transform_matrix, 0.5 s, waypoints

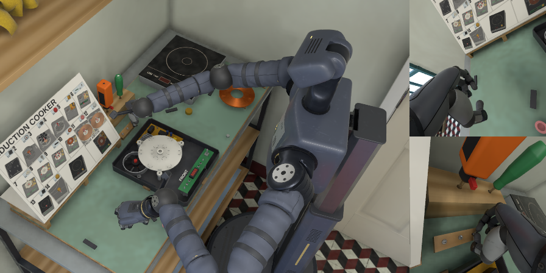R 668 -147 860, 1 -1 -100, 58 -81 2, 0, tips 17 35 106, 19 54 108, 7 45 65, -10 41 57, -22 41 52. L 491 311 963, 0 0 -100, -100 -7 0, 14, tips 18 -26 107, 17 -67 108, 6 -44 74, -10 -40 66, -21 -39 59. Base. Camera 209 910 2253, 9 -61 -79, -96 -25 8
right matrix: 0.812 0.584 0.013 0.668 0.584 -0.811 -0.010 -0.147 0.005 0.015 -1.000 0.860; gripper: 0.000; thumb: 0.017 0.035 0.106; index: 0.019 0.054 0.108; middle: 0.007 0.045 0.065; ring: -0.010 0.041 0.057; little: -0.022 0.041 0.052
left matrix: 0.067 -0.998 -0.004 0.491 -0.998 -0.067 0.002 0.311 -0.002 0.004 -1.000 0.963; gripper: 0.014; thumb: 0.018 -0.026 0.107; index: 0.017 -0.067 0.108; middle: 0.006 -0.044 0.074; ring: -0.010 -0.040 0.066; little: -0.021 -0.039 0.059
base: 0.000 0.000 0.000

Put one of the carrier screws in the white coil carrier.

right matrix: 0.751 0.660 0.014 0.660 0.660 -0.751 -0.008 -0.136 0.006 0.015 -1.000 0.918; gripper: 0.001; thumb: 0.017 0.036 0.105; index: 0.019 0.052 0.107; middle: 0.007 0.044 0.068; ring: -0.010 0.042 0.059; little: -0.021 0.040 0.055
left thumb: 0.017 -0.026 0.107; index: 0.018 -0.067 0.108; little: -0.021 -0.039 0.060
